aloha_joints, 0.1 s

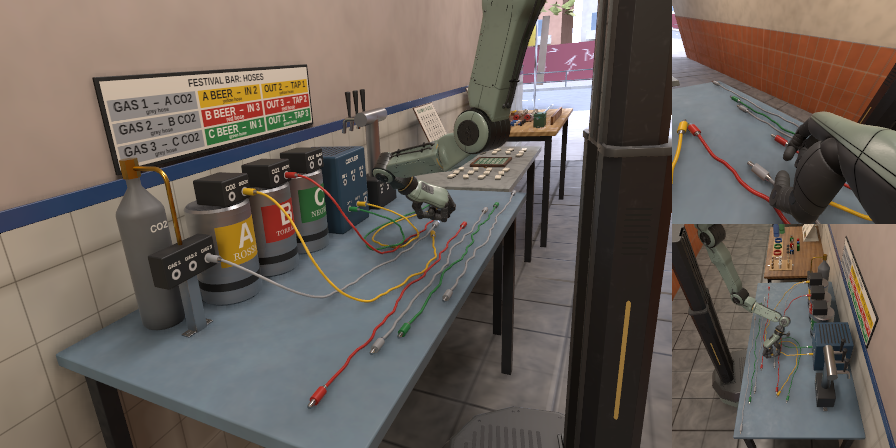R joints 34 8 68 -41 -95 152, 306 -363 842, 2 -43 -90, -100 -9 2, 8, tips 22 37 128, 24 76 131, 7 52 89, -13 48 80. Torso joints 838. Base. Camera 130 1064 1309, 32 -90 -31, -95 -31 -9
[0.601, 0.137, 1.193, -0.724, -1.650, 2.661, 0.07, 0.022, 0.037, 0.128, 0.024, 0.076, 0.131, 0.007, 0.052, 0.089, -0.013, 0.048, 0.080, 0.838, 0.000, 0.000, 0.000]

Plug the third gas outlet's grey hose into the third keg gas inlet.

[0.600, 0.135, 1.193, -0.728, -1.643, 2.670, 0.08, 0.023, 0.037, 0.128, 0.024, 0.076, 0.130, 0.007, 0.052, 0.090, -0.013, 0.048, 0.079, 0.838, 0.000, 0.000, 0.000]
